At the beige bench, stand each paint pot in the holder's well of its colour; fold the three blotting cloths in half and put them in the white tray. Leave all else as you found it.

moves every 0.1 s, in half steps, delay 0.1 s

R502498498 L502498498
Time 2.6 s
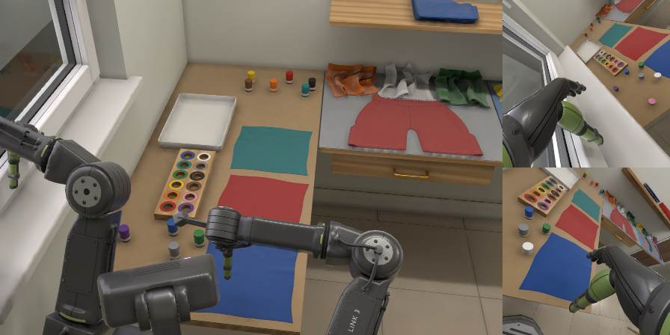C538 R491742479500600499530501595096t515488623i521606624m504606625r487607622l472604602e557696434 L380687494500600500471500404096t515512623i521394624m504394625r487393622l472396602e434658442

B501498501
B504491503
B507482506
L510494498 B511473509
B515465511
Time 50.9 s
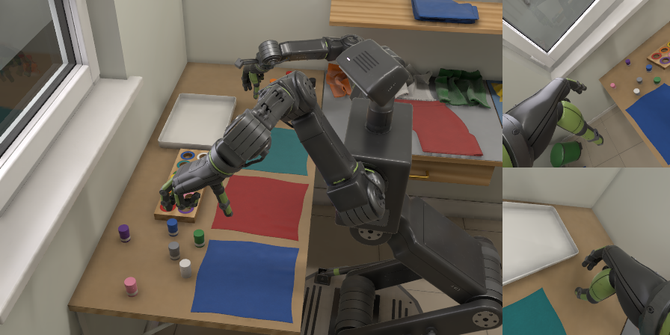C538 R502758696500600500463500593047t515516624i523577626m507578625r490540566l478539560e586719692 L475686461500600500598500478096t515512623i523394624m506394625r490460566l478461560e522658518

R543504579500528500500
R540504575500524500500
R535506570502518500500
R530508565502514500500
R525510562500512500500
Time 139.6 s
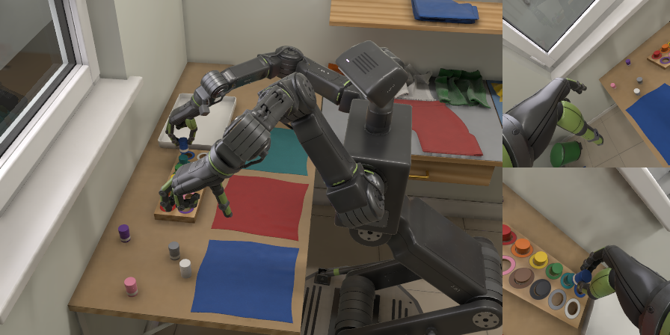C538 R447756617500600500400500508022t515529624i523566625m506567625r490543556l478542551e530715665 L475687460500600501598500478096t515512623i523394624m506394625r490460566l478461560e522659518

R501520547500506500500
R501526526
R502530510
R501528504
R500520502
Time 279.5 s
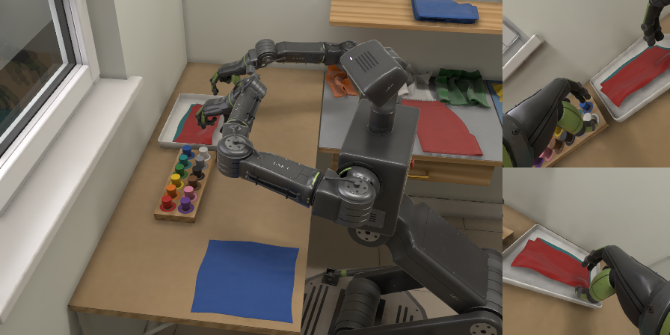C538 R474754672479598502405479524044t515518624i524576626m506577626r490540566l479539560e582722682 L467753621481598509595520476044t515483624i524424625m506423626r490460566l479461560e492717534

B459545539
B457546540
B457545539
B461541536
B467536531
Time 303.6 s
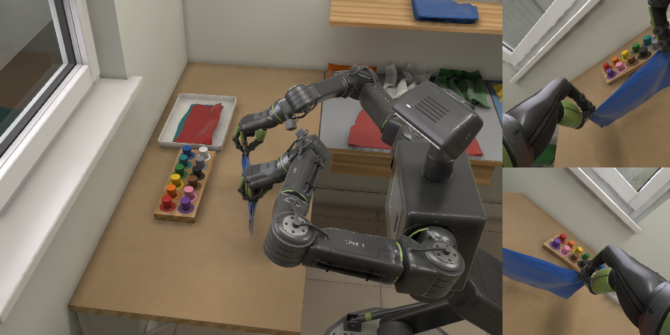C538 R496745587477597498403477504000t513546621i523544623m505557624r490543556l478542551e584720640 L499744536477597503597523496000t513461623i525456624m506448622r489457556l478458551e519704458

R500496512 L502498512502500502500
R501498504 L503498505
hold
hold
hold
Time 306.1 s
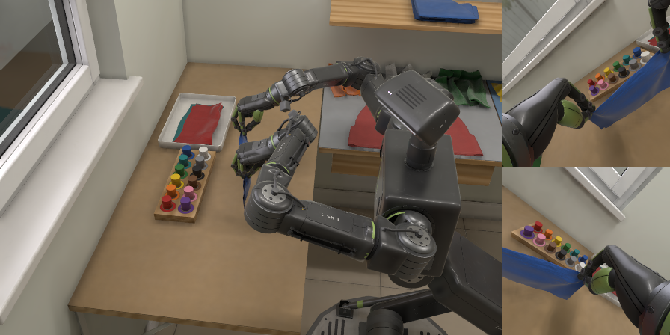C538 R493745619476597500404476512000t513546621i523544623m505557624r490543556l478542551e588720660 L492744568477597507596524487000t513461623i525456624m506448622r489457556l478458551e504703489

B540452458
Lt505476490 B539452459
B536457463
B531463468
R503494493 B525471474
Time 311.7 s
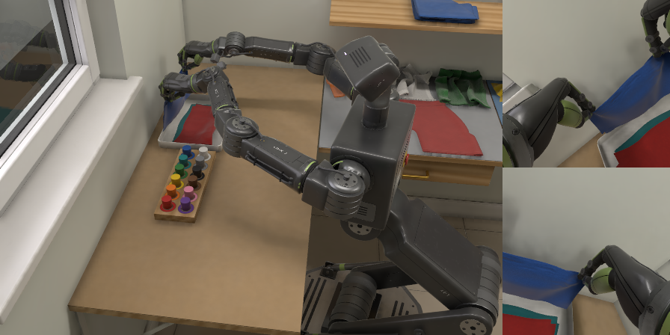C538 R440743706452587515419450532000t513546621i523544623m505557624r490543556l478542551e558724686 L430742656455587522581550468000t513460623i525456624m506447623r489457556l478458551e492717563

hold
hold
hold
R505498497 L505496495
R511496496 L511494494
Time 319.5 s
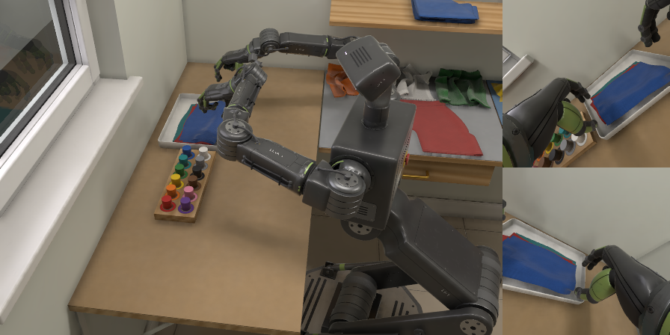C538 R478750695478597504408477532061t515509625i524585626m507585626r490540566l479539560e586722695 L468749646480597511592523469060t515490625i524415626m506415626r490460566l478461560e488715557

R520490467500500498500 L519488465500500498500
R526486456i500503500 L526486456e487474468
R530484449 L528486449498500498500e489464466
R532484446500500498500 L532484446498500498500e489474466
R534486446 L531484444e489484468
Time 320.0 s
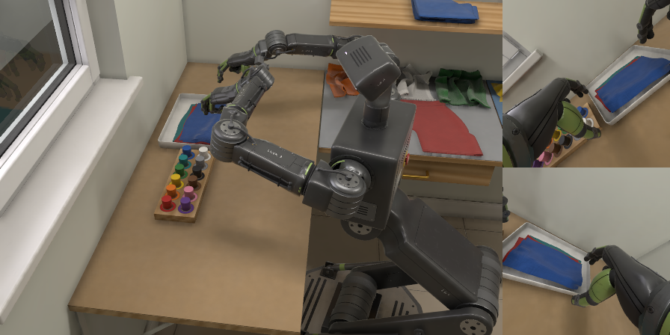C538 R485747684479598504408478532080t515500625i524595625m507594625r490540566l479539560e590721695 L475746634481598510592521469080t515501625i524406626m506406625r490460566l478461560e484709548

R532484446500498498500 L531484444500500498500
R532484446500498498500 L531484444
R532484446499500496500 L532484446497500496500
R532486446 L532484446
R531486444 L532484446e499466465
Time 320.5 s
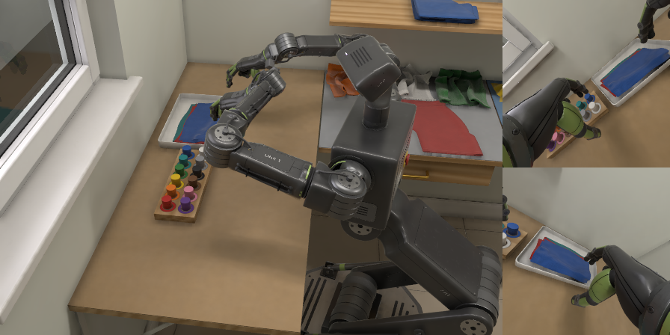C538 R492744671480598504407480532080t515499625i524595625m507594625r490540566l479539560e592719695 L482743622483598510593520468080t515501625i524406626m506406625r490460566l478461560e482707540

R531484444498500498500 L532484446500500498500e506442460
R532482446 L532484446e508446462
R532486446 L530486447498500498500e505466466
R527488454499498496500 L527488452498500498500e503480473
R521488461 L522488461e505476476
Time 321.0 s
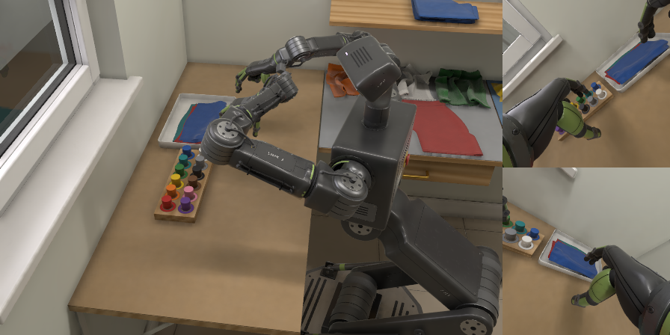C538 R501740656482598502407482531080t515499625i524595625m507594625r490540566l479539560e590716695 L491739607484598509593519468080t515501625i524406626m506406625r490460566l478461560e482696529

R515492472500500498500 L515490472500500498500e509476482
R510494481 L511494483e510478488
R506496491 L506496491e507486494
hold
L500498498
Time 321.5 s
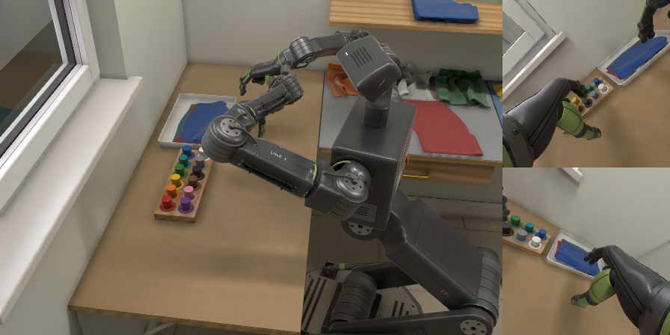C538 R504739652482598502407483532080t515499625i524595625m507594625r490540566l479539560e589715694 L494738603484598509593518468080t515501625i524406626m506406625r490460566l478461560e484692525

hold
hold
hold
hold
hold
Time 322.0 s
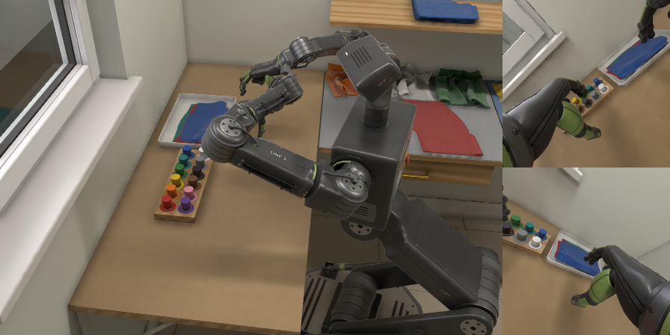C538 R503739652483598502407483532080t515499625i524595625m507594625r490540566l479539560e589715694 L493738603485598509593518468080t515501625i524406626m506406625r490460566l478461560e484692525

hold
hold
hold
hold
hold
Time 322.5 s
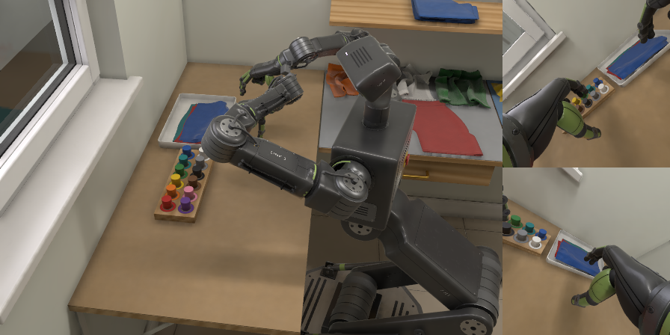C538 R503739652483598502407483532080t515499625i524595625m507594625r490540566l479539560e589715694 L493738603485598509593518468080t515501625i524406626m506406625r490460566l478461560e484692525

done
